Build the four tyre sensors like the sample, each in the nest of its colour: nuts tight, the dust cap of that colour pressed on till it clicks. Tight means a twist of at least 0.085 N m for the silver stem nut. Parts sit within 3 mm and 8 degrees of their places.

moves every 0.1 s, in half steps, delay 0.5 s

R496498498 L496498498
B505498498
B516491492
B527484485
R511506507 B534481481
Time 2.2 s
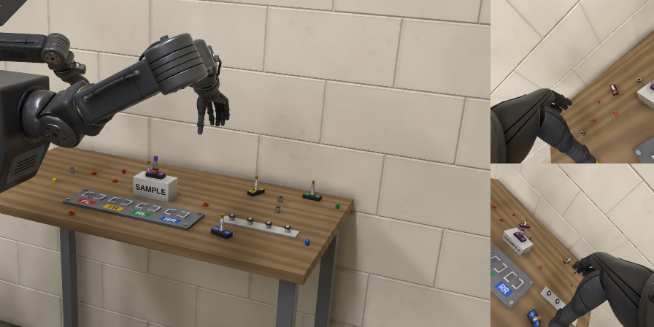C518 R480602640500600500532500595081t513490603i518589604m503590605r489590602l476588586e467547544 L384610711500600500468500405081t513510603i518411604m503410605r489410602l476412586e300568685

L512504506 B534481482
B525486487
B511494494
hold
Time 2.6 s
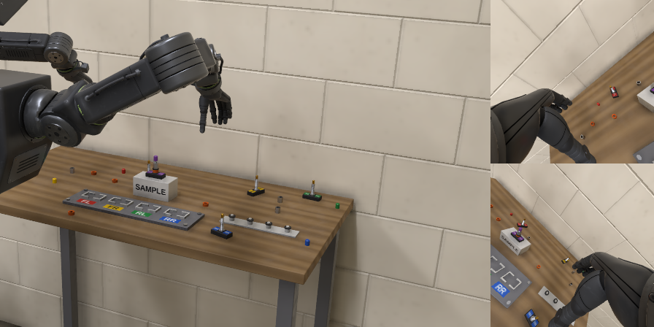C518 R485601641500600500534500594081t513490603i518589604m503590605r489590602l476588586e472547546 L391610714500600500466500406081t513510603i518411604m503410605r489410602l476412586e308568691

hold
hold
hold
hold
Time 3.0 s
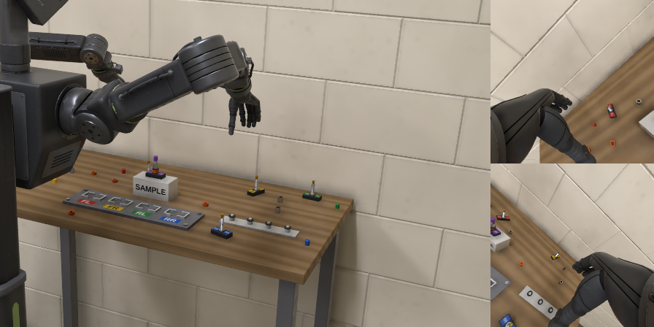C518 R501603647499600499538501593081t513490603i518589604m503590605r489590602l476588586e480547549 L409611723499600499462499407081t513510603i518411604m503410605r489410602l476412586e321568701

hold
hold
hold
L495498497
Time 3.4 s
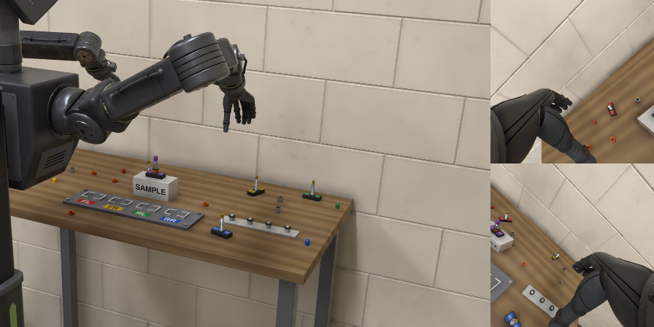C518 R498601645500600500538500593081t513490603i518589604m503590605r489590602l476588586e480547550 L406610721500600500462500407081t513510603i518411604m503410605r489410602l476412586e321568701

hold
hold
R502500499
R506498495503506503500
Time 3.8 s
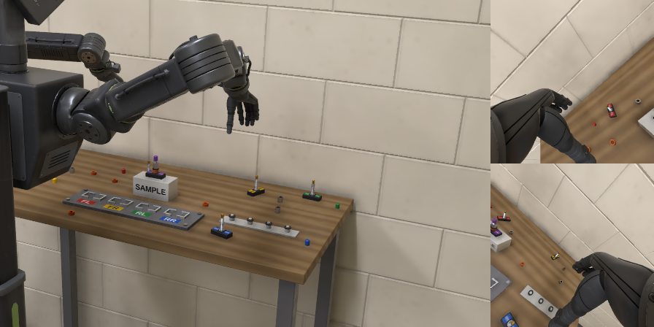C518 R498602645500600500538500593081t513490603i518589604m503590605r489590602l476588586e480547549 L407610721500600500462500407081t513510603i518411604m503410605r489410602l476412586e321568701

R523500490506516510500e509524492 L495496497
R545508488511530519500e518544487
R568520483514542528500e527566485
R586534483516554537500e533582490
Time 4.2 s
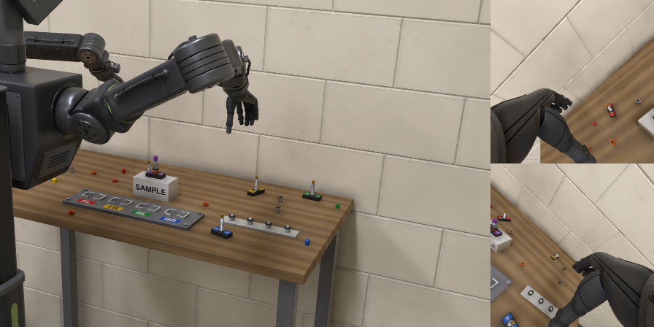C518 R499602645499600500538500593081t513490603i518589604m503590605r489590602l476588586e480547550 L407610722500600500462500407081t513510603i518411604m503410605r489410602l476412586e321568701

R596552485518562545500e540598500
R597574495516568552500e545610512
R589594510510570557500e549616532
R579610530503568558500e553612558
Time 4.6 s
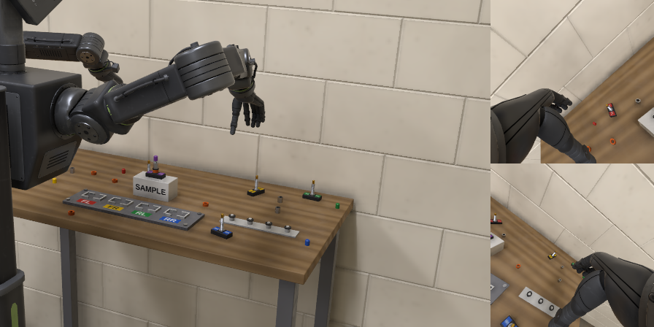C518 R503603644493600504547500588081t513490603i518589604m503590605r489590602l476588586e481550548 L407610721500600500462500407081t513510603i518411604m503410605r489410602l476412586e321568701

R566616551495566558500e554598583
R553610570488564550500e549582608
R542594588480558538500e545558628 Le502500499
R521570619476536515500e536530651 Le503502500
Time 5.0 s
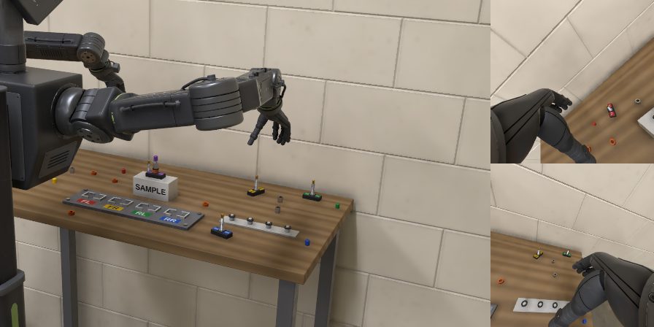C518 R520614643467592523577512563081t513490603i518589604m503590605r489590602l476588586e488570548 L407610721500600500462500407081t513510603i518411604m503410605r489410602l476412586e321568701

R493534657475502487500e529498674
R462500684479464457500e513470685 Le503500500
R438474691482440439500e495454677
R428456676485430434500e480442663
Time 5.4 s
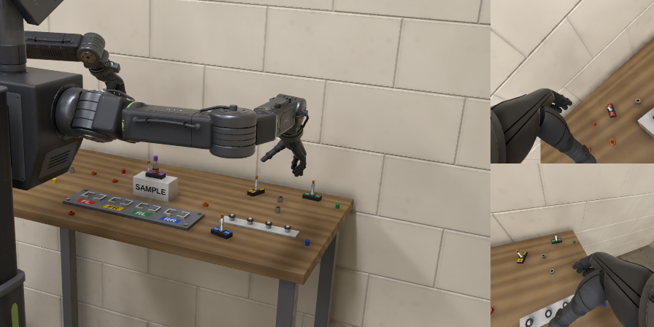C518 R529630652451581533586538536081t513490603i518589604m503590605r489590602l476588586e495582559 L407610721500600500462500407081t513510603i518411604m503410605r489410602l476412586e321568701

R431444653488432434500e469438638
R443440624489440438500e464440614
R455442595492452448500e465448588 L497498497
R466452567494466460500e470458563
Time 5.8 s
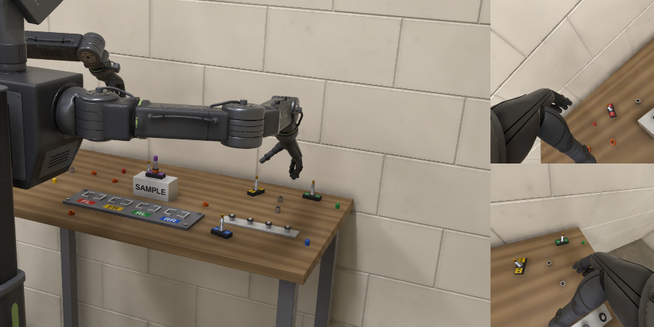C518 R527636681459589518587533536081t513490603i518589604m503590605r489590602l476588586e500583592 L407610721500600500462500407081t513510603i518411604m503410605r489410602l476412586e321568701

R477468541498478473500
R486482520
hold
hold
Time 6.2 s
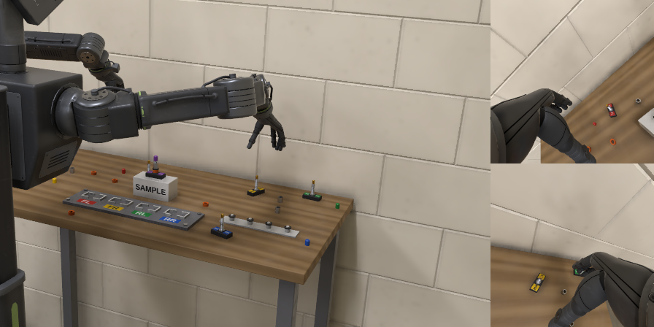C518 R518628703488599502576508564081t513490603i518589604m503590605r489590602l476588586e494573611 L407610721500600500462500407081t513510603i518411604m503410605r489410602l476412586e321568701

hold
hold
hold
hold
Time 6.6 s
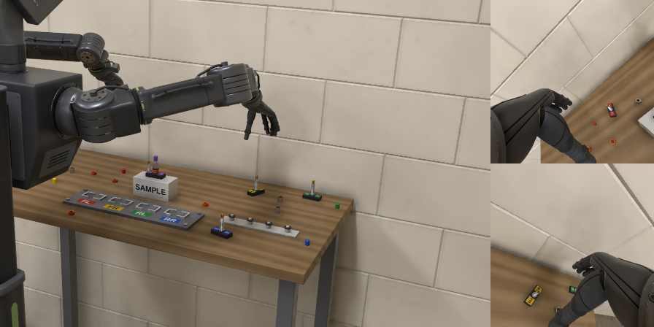C518 R516624708500600500570500571081t513490603i518589604m503590605r489590602l476588586e492570616 L407610721500600500462500407081t513510603i518411604m503410605r489410602l476412586e321568701

R495496497
hold
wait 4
Ri501500500r500491501l500498501
Rm501500500r500464495l502480506
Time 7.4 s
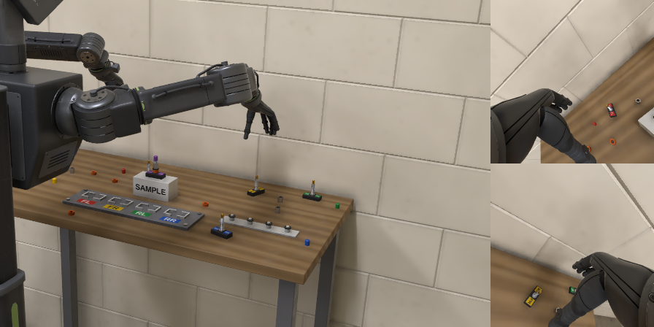C518 R515624708500600500570500571081t513490603i518589604m503590605r489590602l476588586e492570616 L407610721500600500462500407081t513510603i518411604m503410605r489410602l476412586e321568701

Ri502500500m502500500r502446473l505455497
Rr502456456l506448473
Rl504467460
Rl502489468
Rl500500488
Rr500500498l501500498
Rr500500498l500500498
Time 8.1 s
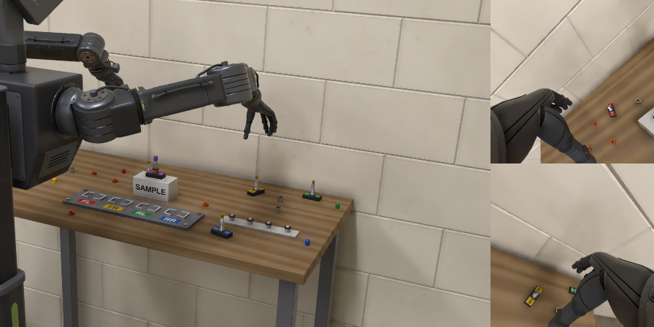C518 R515624708500600500570500571081t513490603i519589604m505590605r490543588l479554589e492570616 L407610721500600500462500407081t513510603i518411604m503410605r489410602l476412586e321568701

Rl500500498 Li501500500r500509501l500502501
Rr500500498 Lm501500500r500536496l502520506
Rl500501499 Li502500500m502500500r502554473l505545497
Lr502544457l506552473
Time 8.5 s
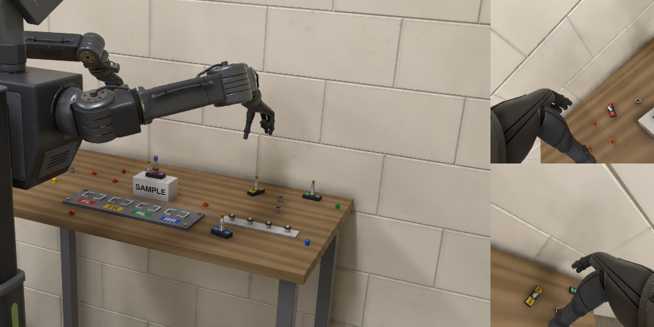C518 R515624708500600500570500571081t513489603i520589604m505590605r491533558l482532552e492570616 L407610721500600500462500407081t513510603i518411604m503410605r489410602l476412586e321568701

Rr500501499 Lr502521462l504533460
Ll502511468
Ll500500488
Ri500499500 Li500501500r500499495l500499496
R501502504t500505501i500492501m500495500 L495498491500504500500t500494501i500509501m500506500
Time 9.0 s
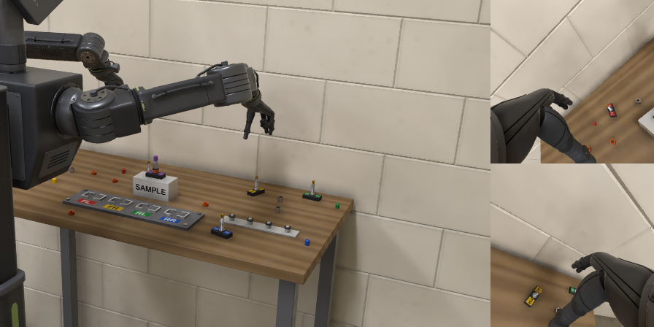C518 R515624708500600500570500571081t513489603i520589604m505590605r491533557l482533550e492570616 L407610721500600500462500407081t513510603i520411604m505410605r491463578l481457583e321568701

R506508516 L491498481500510500500t500489501i500514501m500512500e490492498
R510528526i500493501m500495500 L487498464500520500500t500489501i500514501m500512500e476480494
R509556529t500506500m500495500 L481498448500532500500t500488500i500512500m500512500e465474490
R507584526m500495500 L477500430500540500500t500488500i500511500m500512500e457480490
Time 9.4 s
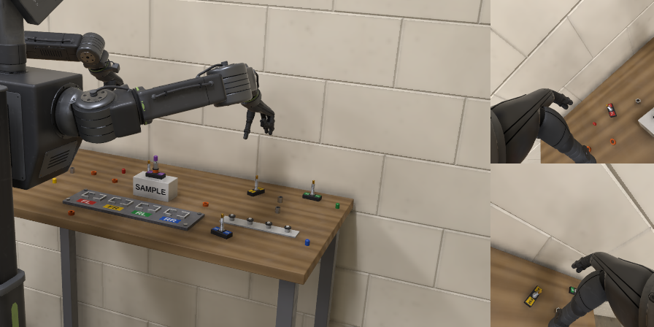C518 R515624708500600500570500571081t513489603i520589604m505590605r491534556l482533550e492570616 L407610721500600500462500407081t513511603i520411604m505410605r491467558l482468552e321568701

R506606519t500506501i500498500m500498500r500500499 L474500422500546500500t500488500i500510500m500512500e452490491
R505612512t500514501i500493500m500493500r500500498l500500498 L473502417499548498500t500488500i500505500m500512500e454502493
R502606506t499500500i500501500m500499500r500500499l500499500 L472504416497550500500t500496500i500505500m500505500e457508493
R498588501t500497500r500500501l500500501 L472508416497550500500t500497500m500504500e459510493
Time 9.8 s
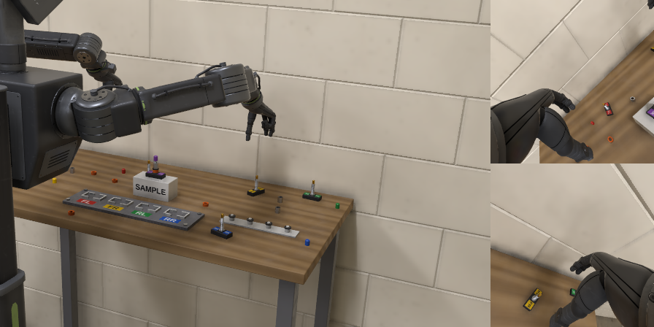C518 R517628712500600500570501571074t513495604i520580606m505584605r491534556l482533550e490572620 L405610717500600500453500412060t513498605i520428606m505424605r491466555l482467550e318566700

R497566500t500493499r500500501 L472510416498550501500t500497500
R497540497 L473514417500550500500t500493499i500504499m500505499l500500499
R497520497 L473518417500550500500t500498500i500501500m500501500
L474524419497550500500
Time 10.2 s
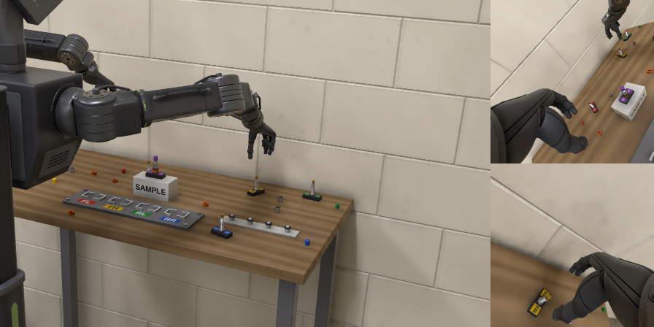C518 R518646715500600500570501571058t513506605i520576606m505578605r491534554l482533549e488581626 L402611704500600500432500427035t513485605i520437606m505437605r491466555l482467550e310564698

L476528420497550500500t500501500i500498500l501500500
L476534423497550500500i500499500
L477540425500550500500
L477548430500550500500e489526499
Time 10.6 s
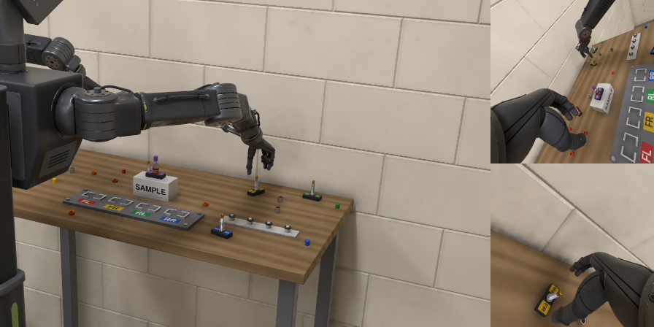C518 R518655715500600500570500571068t513499604i520580606m505580605r492534556l482533550e487585628 L397613690500600501414500449027t513481604i520441605m505441605r491466555l482467550e304566697

L479554433500550500500
L480560440498548501500
L482564446497548500500
L485570452499548498500
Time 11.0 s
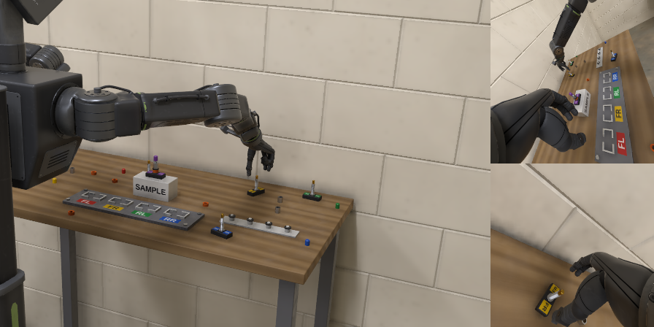C518 R518655715500600500570500571068t513499604i520580606m505580605r492534556l482533550e487585628 L394618678500600500403500475030t513482604i520439605m505440605r491466555l482467550e300571697

L485574458499550498500
L487576464500550500500
L489580469500550500500
L492582475500548500500
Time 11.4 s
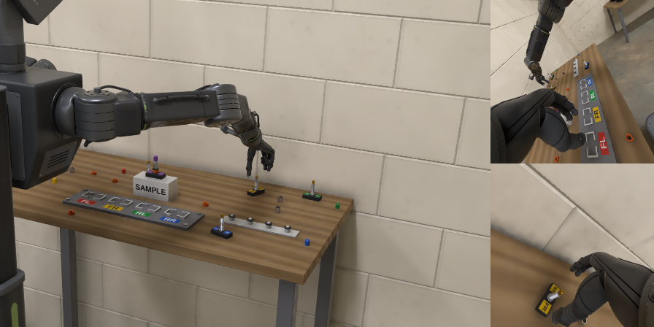C518 R518655715500600500570500571068t513499604i520580606m505580605r492534556l482533550e487585628 L391628668500600500400500504030t513482604i520439605m505440605r491466555l482467550e299576697

L494582481500548500500e523532509
L494580484500546500500e531530508
L495576488500544500500e533526508
L496566493500538500500
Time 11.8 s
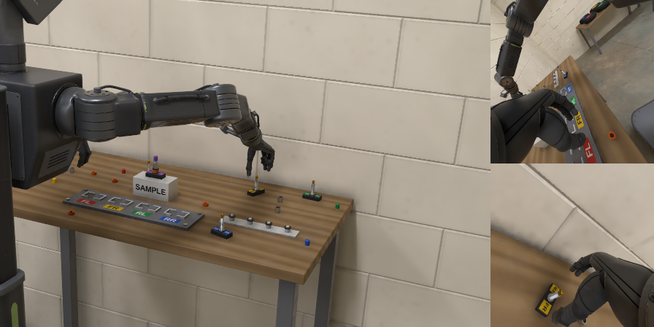C518 R518655715500600500570500571068t513499604i520580606m505580605r492534556l482533550e487585628 L389641661500600500405500532030t513482604i520439605m505440605r491466555l482467550e300583698

L498550494500530500500
L497532497502520499500
hold
hold
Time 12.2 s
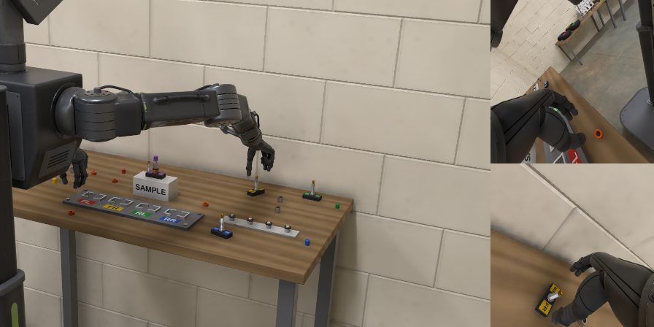C518 R518655715500600500570500571068t513499604i520580606m505580605r492534556l482533550e487585628 L388654659500600500417500556030t513482604i520439605m505440605r491466555l482467550e304589700

hold
L499500498500500500500
hold
hold
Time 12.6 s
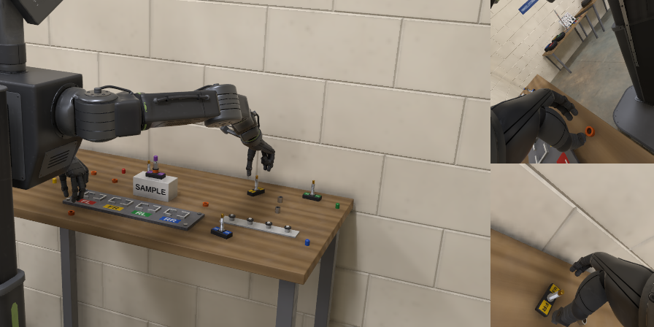C518 R518655715500600500570500571068t513499604i520580606m505580605r492534556l482533550e487585628 L388661658500600500426500567030t513482604i520439605m505440605r491466555l482467550e307592700

R497514497
R495530497
R493548495
R495558497
R497556497
R497548497
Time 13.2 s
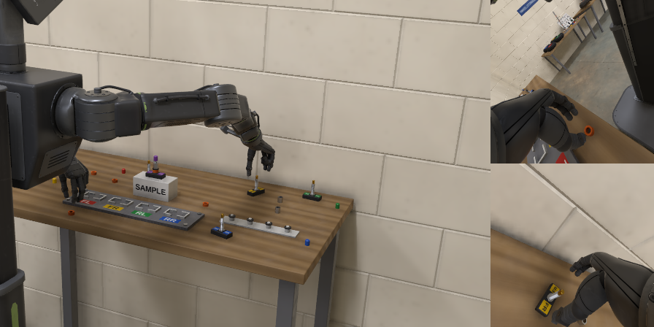C518 R518655715500600500570500571068t513499604i520580606m505580605r492534556l482533550e487585628 L388661658500600500426500567030t513482604i520439605m505440605r491466555l482467550e307592700

R497536497
R497530497
hold
R497510497
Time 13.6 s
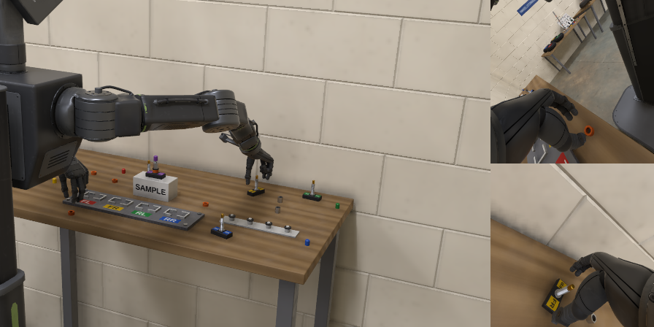C518 R518663715500600500570500571068t513499604i520580606m505580605r492534556l482533550e486589629 L388661658500600500426500567030t513482604i520439605m505440605r491466555l482467550e307592700

hold
Rt500504500i500499499m500497500
Rt500506500i500497499m500495500
Rt500506500i500496500m500495500
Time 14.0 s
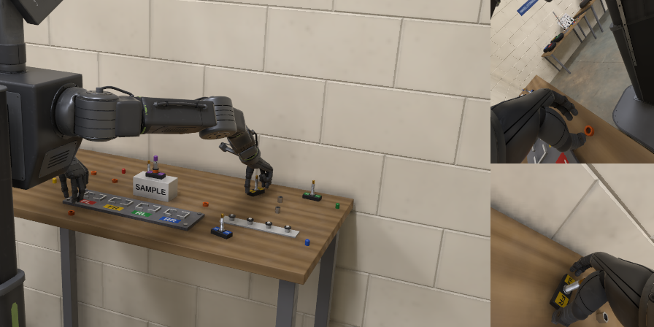C518 R517670715500600500570500571068t513499604i520580606m505580605r492534556l482533550e485594631 L388661658500600500426500567030t513482604i520439605m505440605r491466555l482467550e307592700

Rt500506500i500494500m500495500
Rt500505500i500494500m500495500
Rt500505500i500495500m500495500
Rt500500501i500499500m501500500
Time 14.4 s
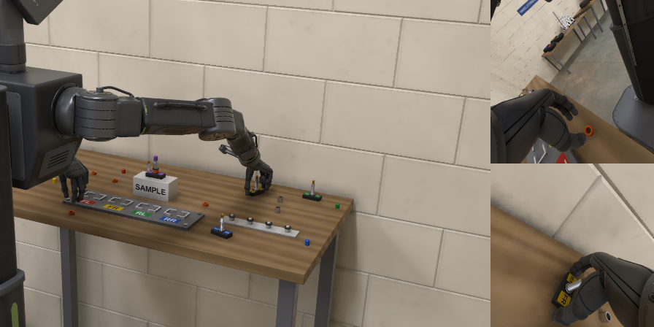C518 R517671715500600500570500571063t513502604i520578605m505577605r492534556l482533550e484595631 L388661659500600500426500567030t513482604i520439605m505440605r491466555l482467550e307592700

Rt500506500i500497500m500498500l501500499
Rt500513499i500495500m500495499r500500498l501500498
Rt501518498i500493500m499493499
R497496497t501516499i499492500m500492499r500500497l501500498
R497484497i499491500m500491499l500500498
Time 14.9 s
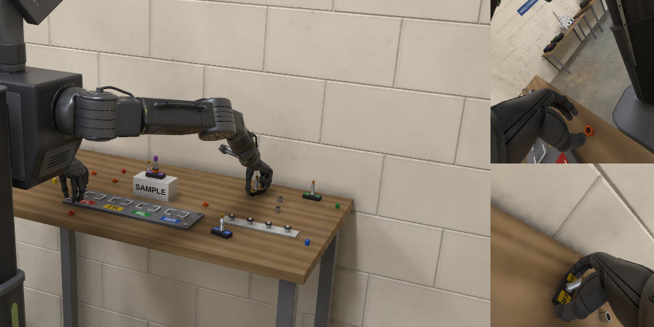C518 R517671715500600500570500571054t513506604i520572605m505572605r492534556l482533550e484595631 L388661659500600500426500567030t513482604i520439605m505440605r491466555l482467550e307592700

R497472497500498500500r500500498
R497456497500492500500t501516498r500500498l500500498e509474492
R493444495500484500500e515468487
R486426493500472500500r500500498l501501498e522456473
R474410488500464500500
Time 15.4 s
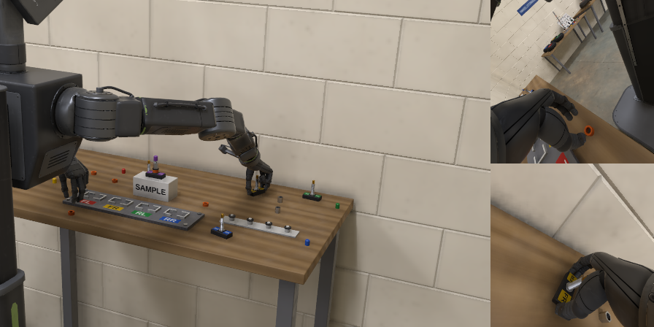C518 R517671715500600500570500571051t513508605i520572605m505572605r492534554l482533548e484595631 L388661659500600500426500567030t513482604i520439605m505440605r491466555l482467550e307592700

R459402483500458500500r500500498l500500498
R445400476500454500500
R428406472500452500500
R417414469498450501500r500501499l500501499
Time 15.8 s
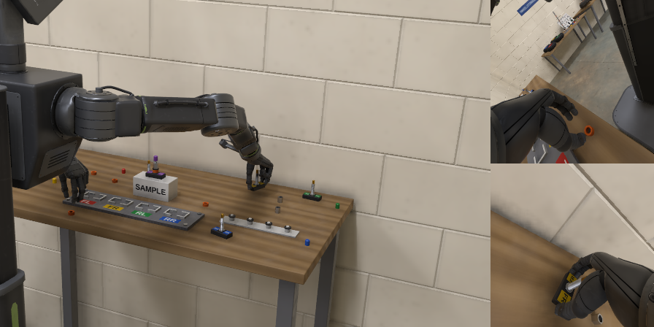C518 R517663714500600500566500575051t513508605i520572605m505572605r492533551l482533546e487589627 L388661659500600500426500567030t513482604i520439605m505440605r491466555l482467550e307592700

R409426465498450501500e518468450
R402436463498450501500e513468454
R396448460498450501500
R392456458498450501500r500501499
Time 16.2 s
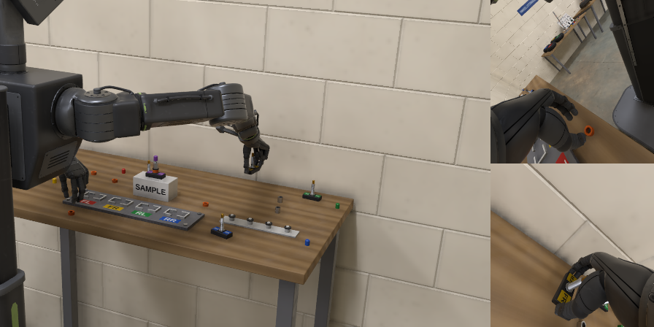C518 R511648712501600500547499588051t513508605i520572605m505572605r492533549l482534544e493581618 L388661658500600500426500567030t513482604i520439605m505440605r491466555l482467550e307592700

R389464458500452503500
R388472457500452503500
R385478457498452501500
R385486457498450501500
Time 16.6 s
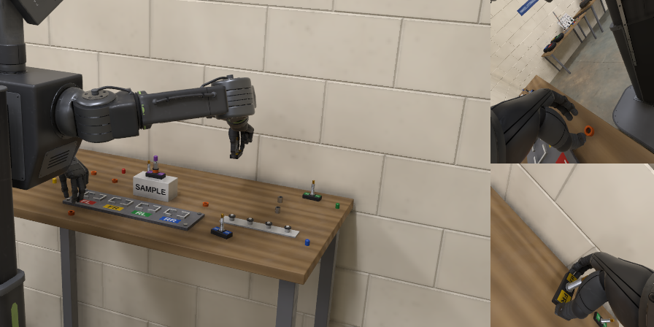C518 R498637707501600500524500597051t513508605i520572605m505572605r492534548l482535543e495576611 L388661658500600500426500567030t513482604i520439605m505440605r491466555l482467550e307592700

R385492457498450501500r499501499
R385498457498450501500e500496500
R385506457498450501500e498498510
R385512457498450501500e496498517
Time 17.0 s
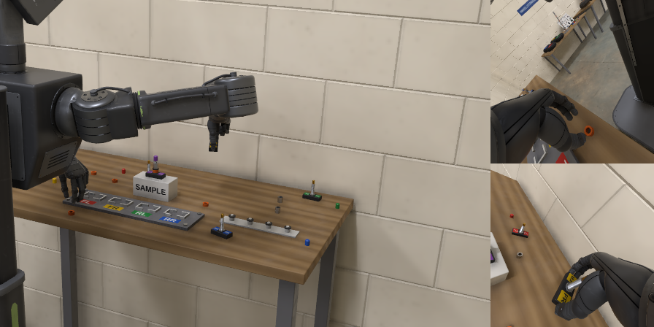C518 R481631701501600501497499600051t513508605i520572605m505572605r492535547l482535543e497574605 L388661658500600500426500567030t513482604i520439605m505440605r491466555l482467550e307592700

R387520458498452501500
R388528457498452501500
R389536458500452503500 L499498498
R394544460500450503500
